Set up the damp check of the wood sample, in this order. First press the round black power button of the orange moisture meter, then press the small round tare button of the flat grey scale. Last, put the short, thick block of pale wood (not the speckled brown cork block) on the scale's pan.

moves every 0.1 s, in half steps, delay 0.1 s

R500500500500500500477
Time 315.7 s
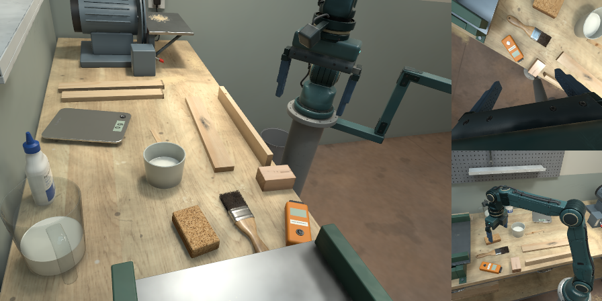C535 R549565391500600500410500543110

R501508496
R503520491500498500460
R507544483500496500460
R511566472500494500460
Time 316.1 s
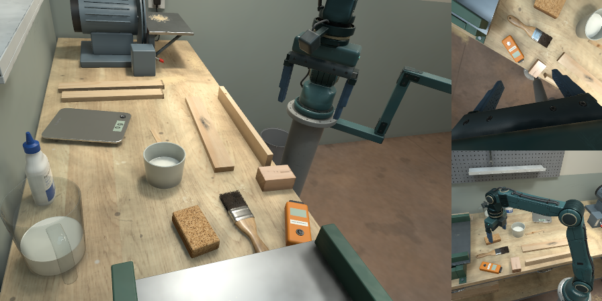C535 R549568390500600500409500542089

R514582465500492500463
R516590461500490500460
R516594461500490500477
R516594461500488500480
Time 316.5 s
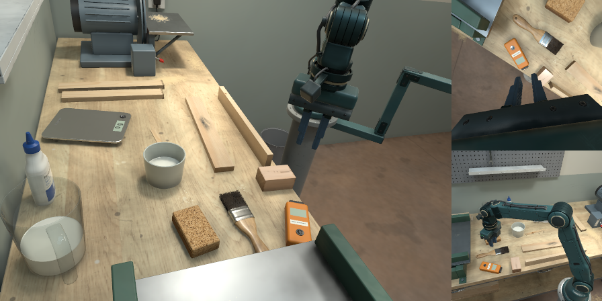C535 R552586382500600501407500537018

R516594461498488500500
R516594461498488500500
R514592463500490500500
R512588465500492500500
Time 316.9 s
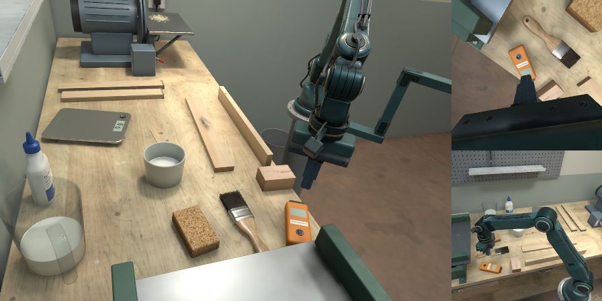C535 R555606374500600500404500528000

R511578472498494500500
R510562478498496500500
R507544485
R502528489
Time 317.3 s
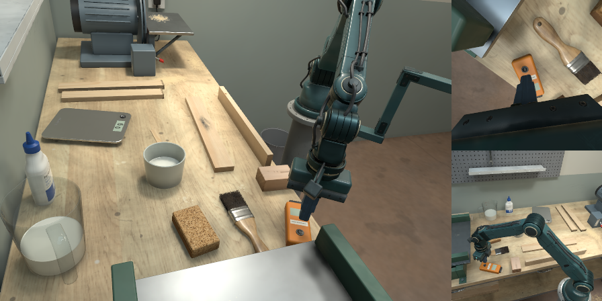C535 R557622369500600500403500525000

R501516494
hold
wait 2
R500502500
R500506500
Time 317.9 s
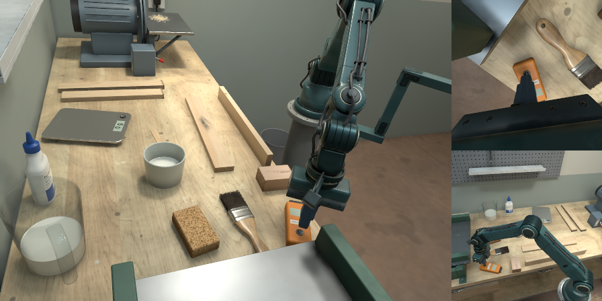C535 R557624367500600500403500525000

R500510500
R500512500
R500512500
R500510500
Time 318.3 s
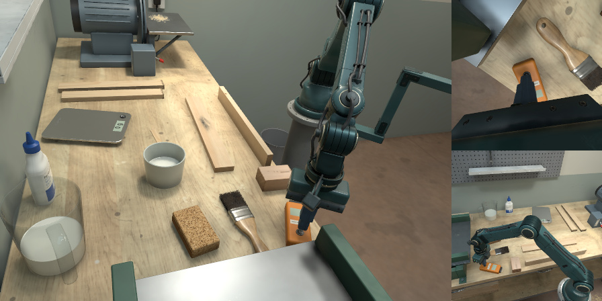C535 R557626367500600500403500525000

R500510500
R498510500
R498510500
R500510500
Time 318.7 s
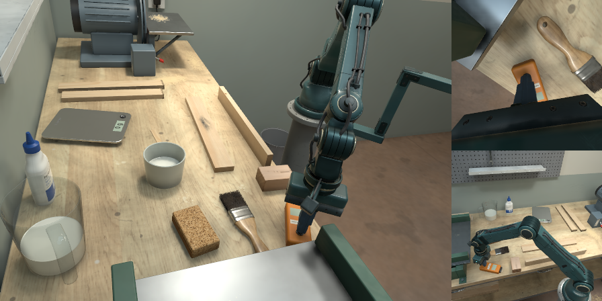C535 R557628367500600500403500525000

R500510500
R500510500
R500510500
R500508500
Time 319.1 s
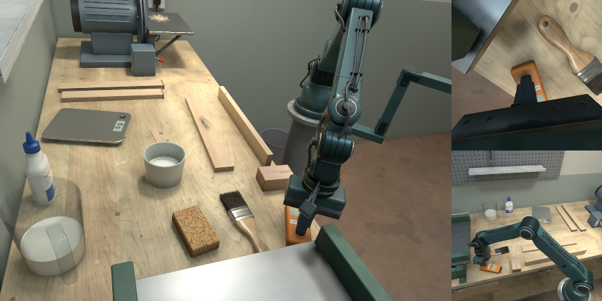C535 R557630367500600500403500525000

R500500500
hold
hold
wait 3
R497484505
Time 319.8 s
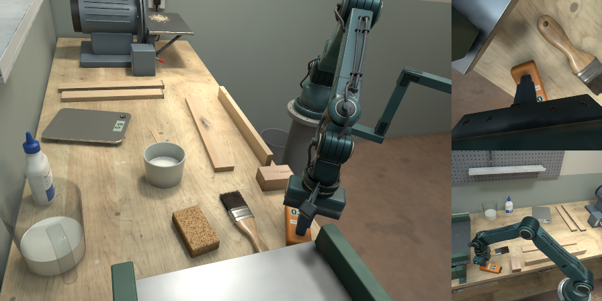C535 R557630367500600500403500525000

R491466510
R477438518
R462422529500502500500
R445422544500506500500
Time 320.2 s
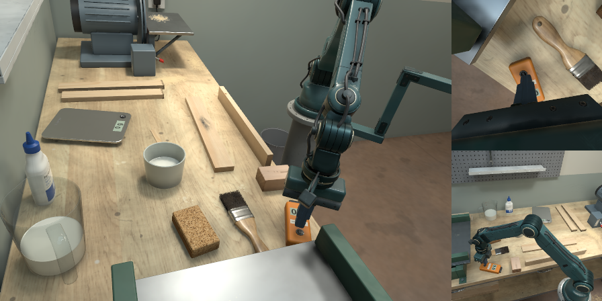C535 R555624369500600500403500525000

R431438557500512500500
R422454564500518500500
R416470567502520500500
R413484570502522500500
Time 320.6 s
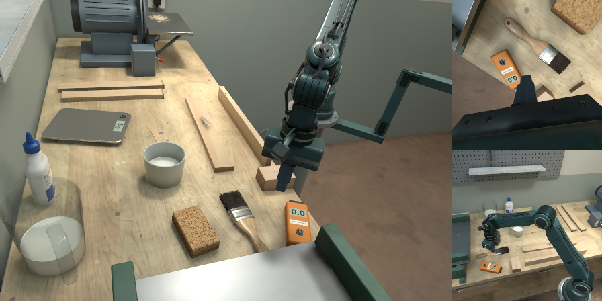C535 R542610381500600499405500533000

R413494570500524500500
R413498570500526500500
R413500570500526500500
R411500572502528500500
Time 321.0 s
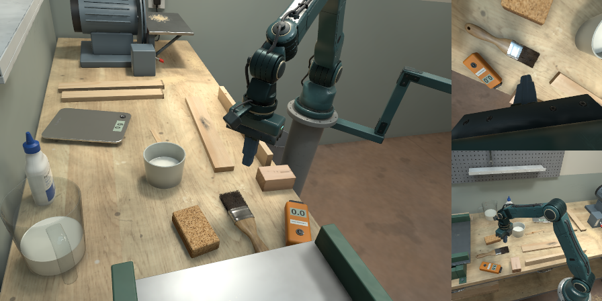C535 R523607396500600500412501548000

R411500570500530502500
R411500570500530502500
R413500570500530500500
R413500572500530500500
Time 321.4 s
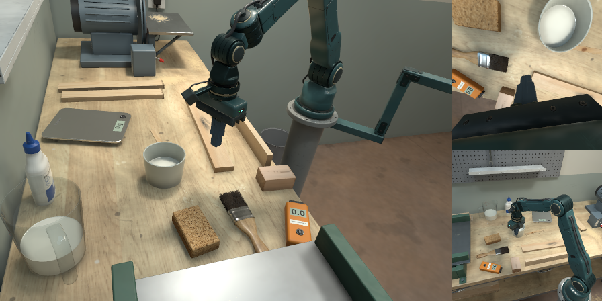C535 R505608411500600500425500566000

R413500572502530500500
R413500570502530500500
R411500570500530500500
R411502570500530502500
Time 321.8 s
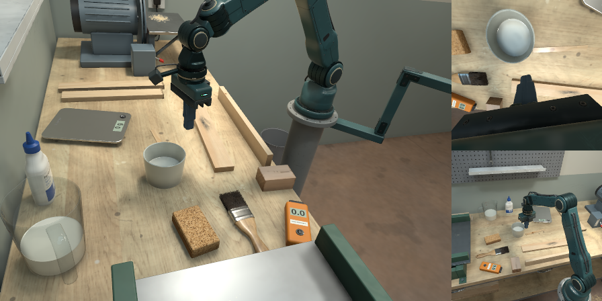C535 R487607427501600500441501581000

R415500569500528502500
R413500570500528500500
R411500572500526500500
R413504570500524500500
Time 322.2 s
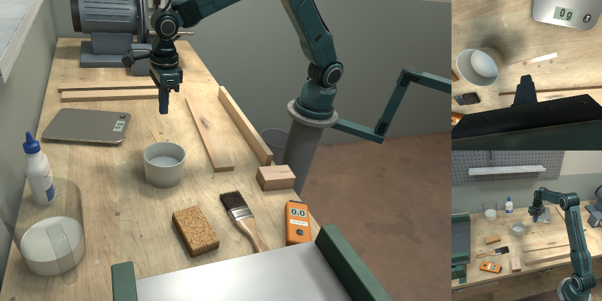C535 R468607442501600499460501592000

R411508570500524502500
R415518569502520502500
R416530567502518500500
R423548562500514500500
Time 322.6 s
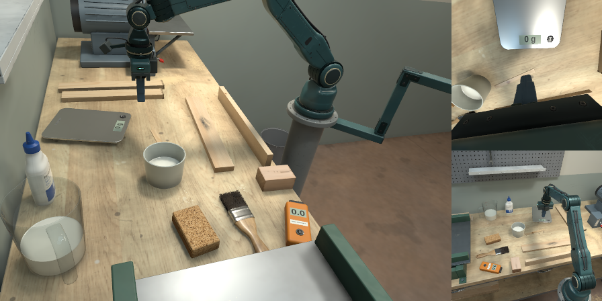C535 R450609458500600500476500597000

R434560554500510502500
R452564539500504502500
R468560524
R482544513
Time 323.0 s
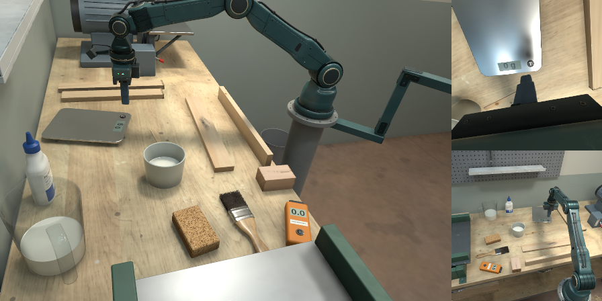C535 R436621469501600500483500599000

R491530506
R496514503
hold
hold
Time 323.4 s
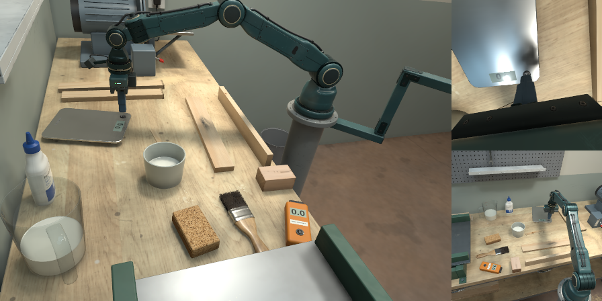C535 R434628471500600500483500599000

hold
R500502500
R500506500
R500510500
R500510498
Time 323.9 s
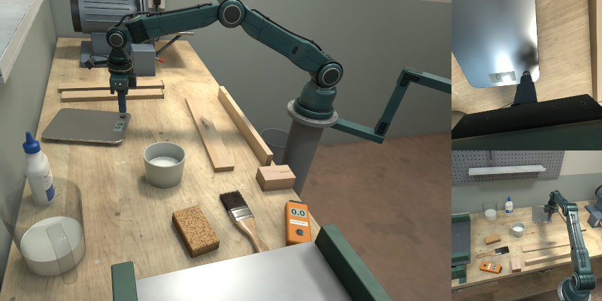C535 R434628471500600500483500599000

R500510498
R500510498
R500512500
R500512500
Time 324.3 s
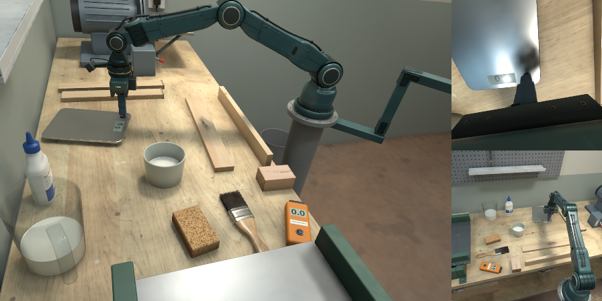C535 R434630471500600500483500599000

R500510500
R500510500
R500510500
R500508500
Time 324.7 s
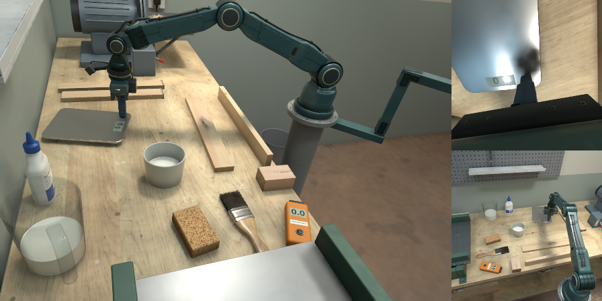C535 R434633471500600500483500599000

R500500500
hold
hold
hold
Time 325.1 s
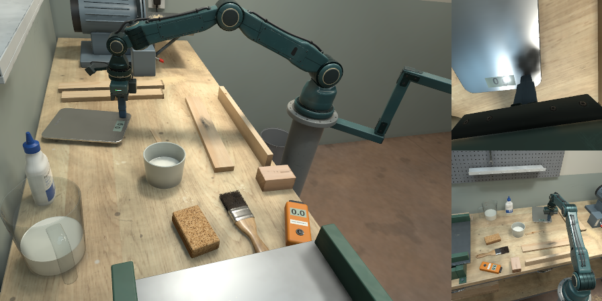C535 R434633471500600500483500599000

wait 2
R504486499
R510468496
R523440490498498500500
R538420483498492500500
R556416474496482503500
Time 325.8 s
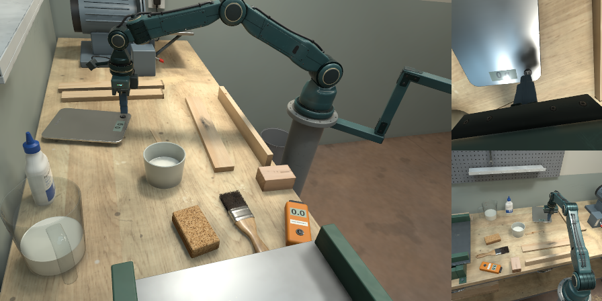C535 R436626470500600499483501598000

R570428468494474503500
R579446466492468503500
R583462463490466504511
R583478461491464506500
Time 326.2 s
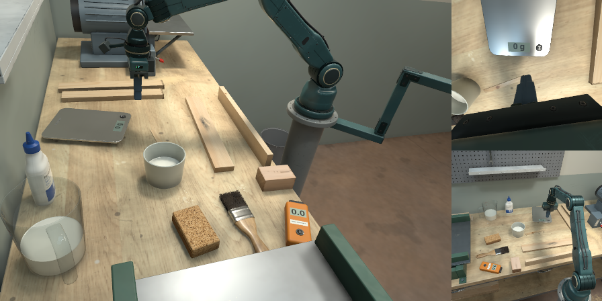C535 R450611464498600496466503594000

R579486464491464506525
R577494466490464504500
R573498467490464504523
R572500467492464503500
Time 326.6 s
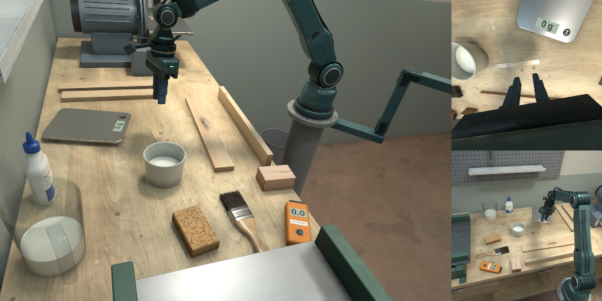C535 R466608456496599488442507581025

R570498468492466503514
R568498470491466506500
R566500470491464506515
R568500470490464504500
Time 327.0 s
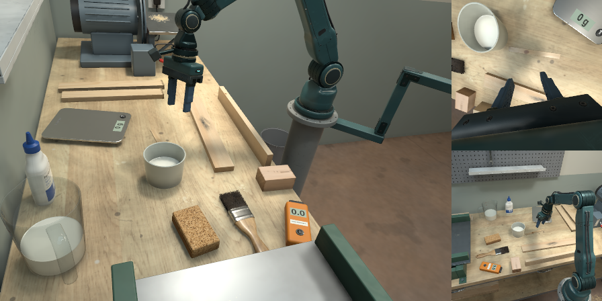C535 R481607449496598481423509563054

R568500470490464504514
R570498470490464504500
R568500470491466506514
R570500468491464506500
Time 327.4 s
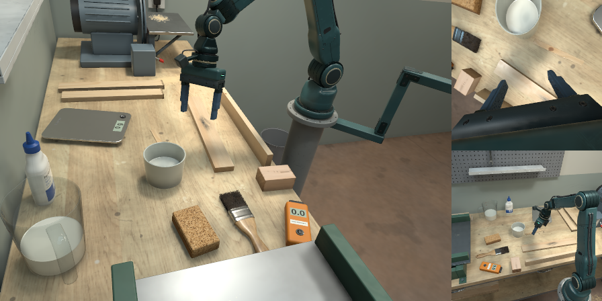C535 R496607442498596474409509540083

R572498467491464506513
R574498469492464503500
R576500469492466503500
R583502463490464504500
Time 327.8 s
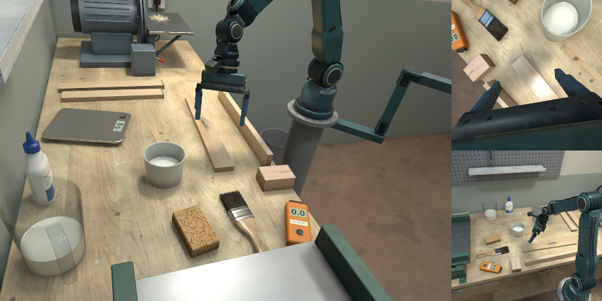C535 R510607435502595468401507515110

R585504463491464506500
R591512462491464506500
R595520461490466504500
R593534462492472503500
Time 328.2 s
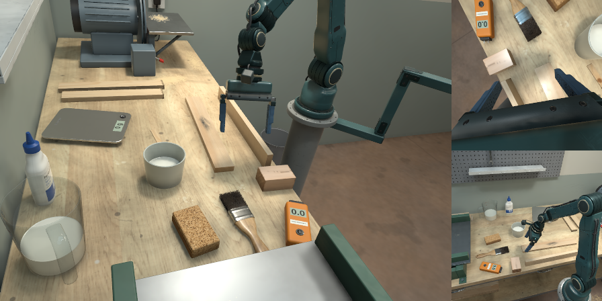C535 R528608427507593463401503488110

R583544465494480503500
R563550475498490500500
R542550485
R523540492
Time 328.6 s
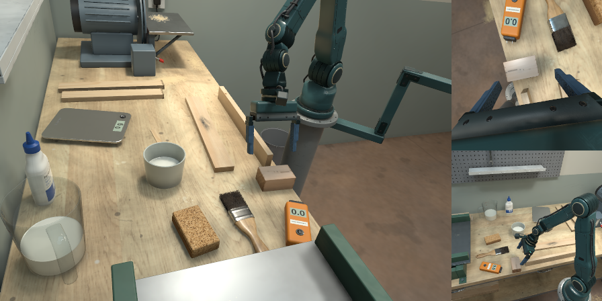C535 R545617419511591461404500473110

R511524494
R504512497
hold
hold
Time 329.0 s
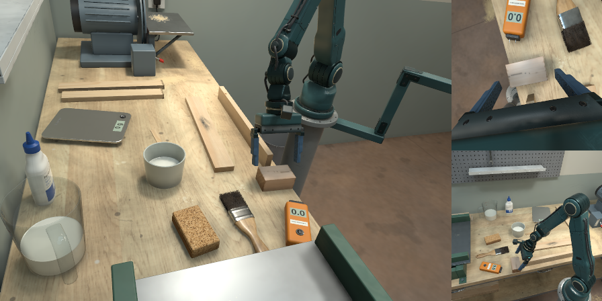C535 R549623418511591461404500473110

hold
R501512496
R504526487498498500500
R507542481
R507546481
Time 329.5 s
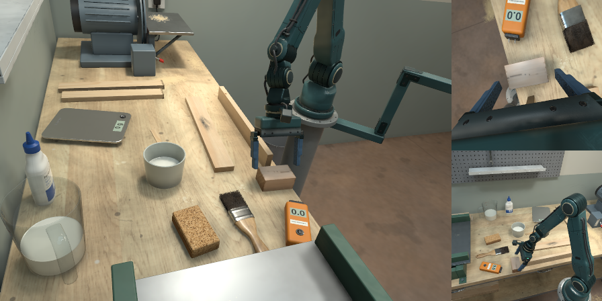C535 R549626416512591461404500472110

R506538485
R502524489
hold
R500502498
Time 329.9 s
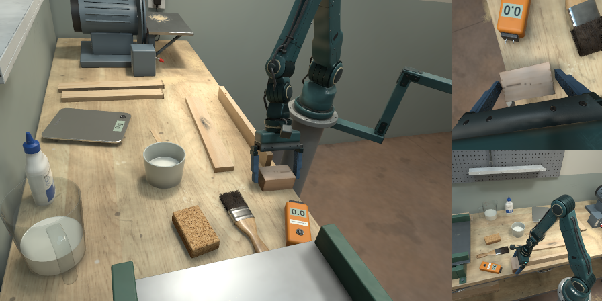C535 R550634413512591460404500472110

hold
R500500500500500500460
R500500500500500500460
R500500500500500500460
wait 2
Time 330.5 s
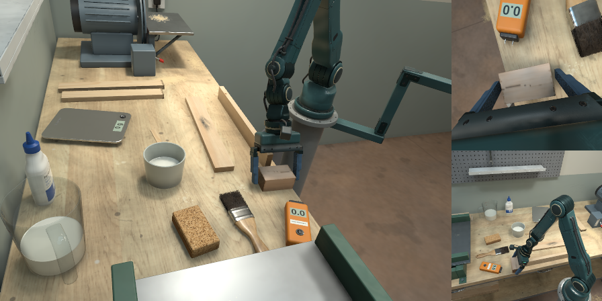C535 R550634413512591460404500472100

R500500500500500500460
R500500500500500500490
R500500500500500500490
R500500500500500500490
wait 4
R496486501
R492470503
R485444505
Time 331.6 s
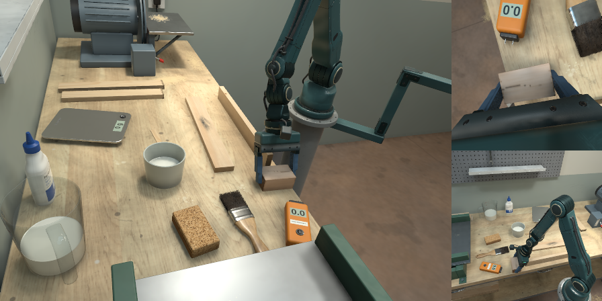C535 R550633413512591460404500472087

R473422507500502500500
R455410512500506500500
R436412515500512500500
R418426520500520500500
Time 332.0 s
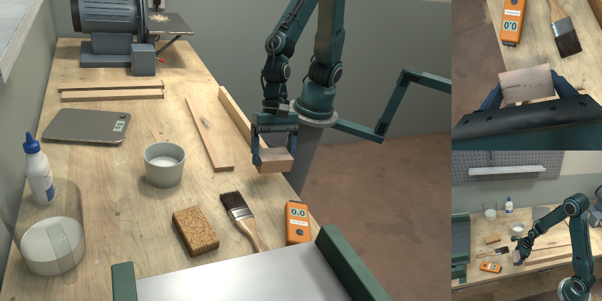C535 R544618415511591460403500474088

R405442524500526500500
R395462526500530500500
R391478527502534500500
R387490528502536500500
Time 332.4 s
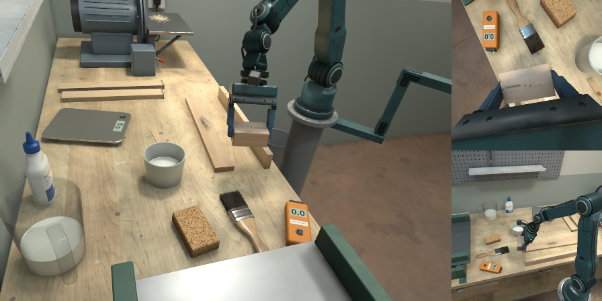C535 R525605420504591459400500491088

R389498527500538502500
R391500529500540502500
R393500528500540502500
R397500528500538500500
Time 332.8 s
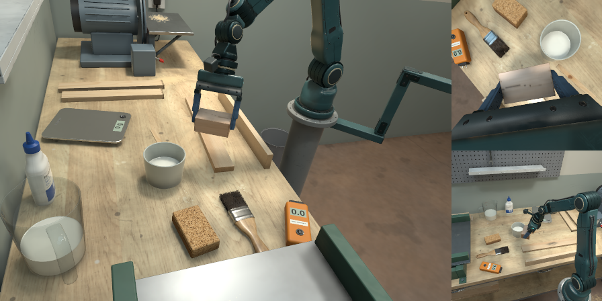C535 R502604426493591460402500519087

R399500526500538500500
R399500527500538502500
R401500527500538502500
R401498527500540500500
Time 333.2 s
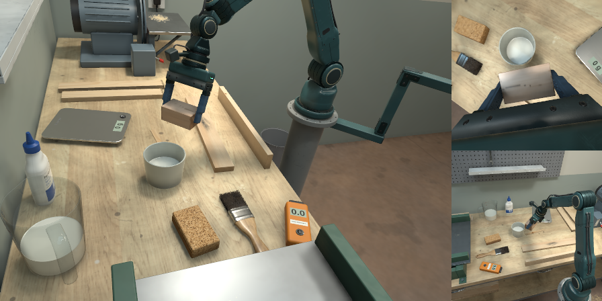C535 R480604433482591464411500545087

R401498527500540500500
R398500530500538502500
R393500528500538502500
R390500531500538500500
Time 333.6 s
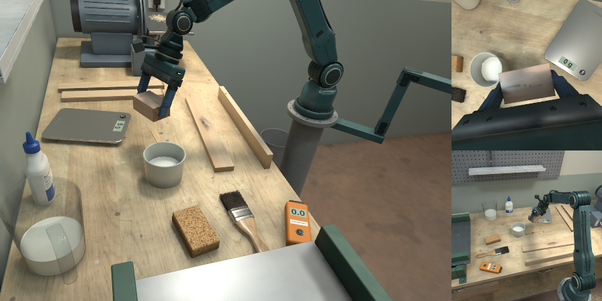C535 R459604439472591471427500569087

R390500531500538500500
R390506531500534502500
R390514531500532502500
R394530530500528500500
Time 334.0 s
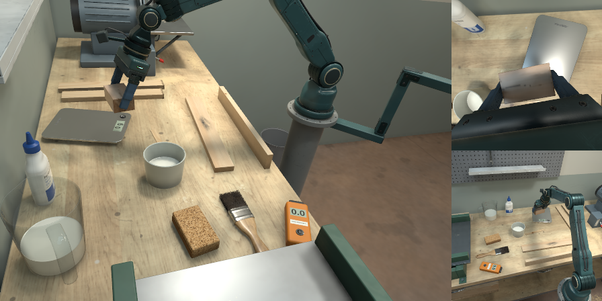C535 R435605446466592479448500586087

R400544529500524502500
R415560523500516502500
R432570518500508502500
R451570512
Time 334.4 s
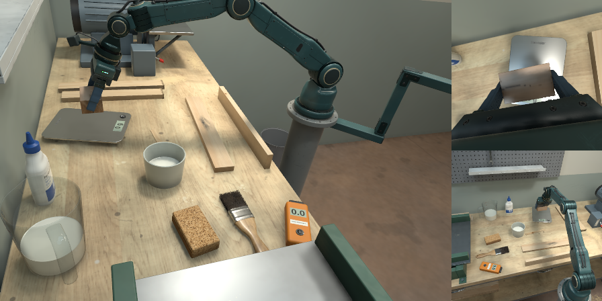C535 R415614453463592486464500593087

R469558507
R484540503
R492526501
hold
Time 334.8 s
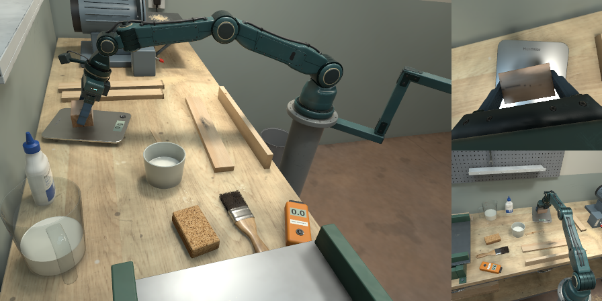C535 R407626455462592486465500594087

R500504500
R500500500
hold
hold
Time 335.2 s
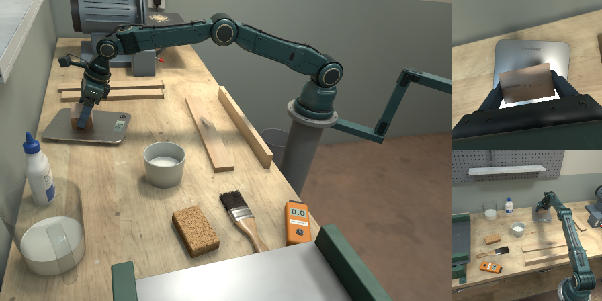C535 R407628455462591486465500594087

hold
R500504500
R500508500
R500510500
R500508500
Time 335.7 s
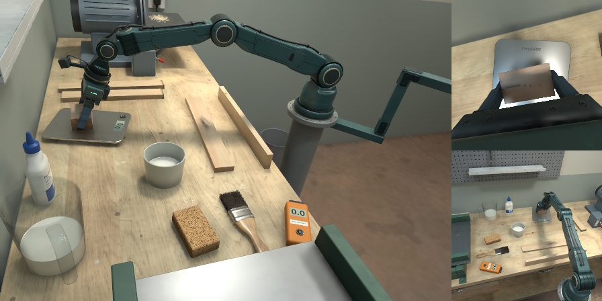C535 R407629455462591486465500594087

R500508500
R502506500
R500500500
hold
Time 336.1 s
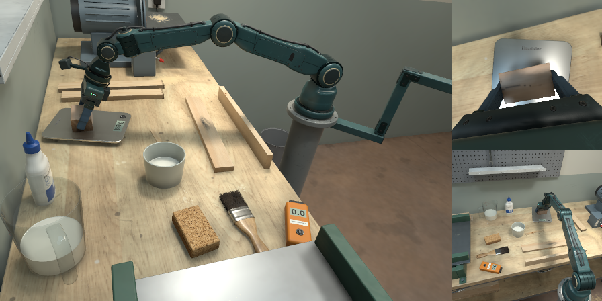C535 R407630455461591486465500594087

R500500500
hold
hold
hold
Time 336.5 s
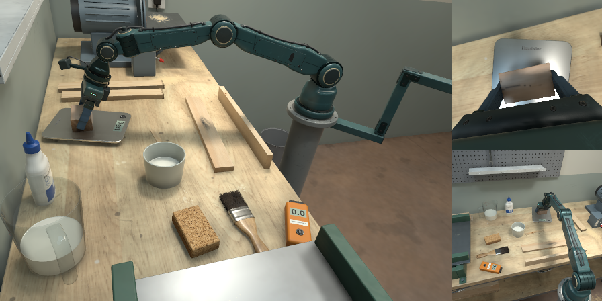C535 R407630455462591486465500594087

R500500500500500500520
R502500500
hold
hold
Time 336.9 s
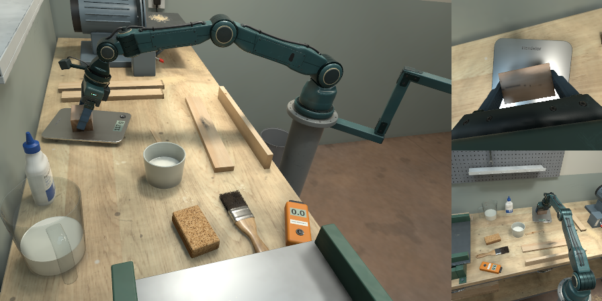C535 R407630455462591486465500594087

hold
hold
hold
R504490501
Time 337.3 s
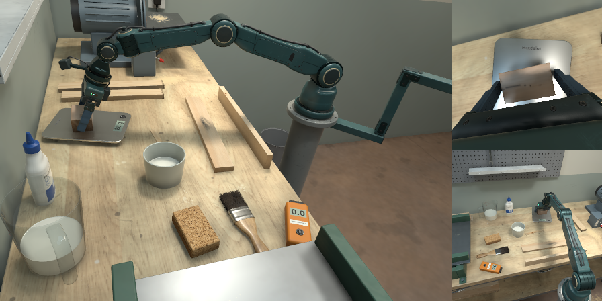C535 R407630455462591486465500594107

R509476505
R520450509
R529428513
R535414514
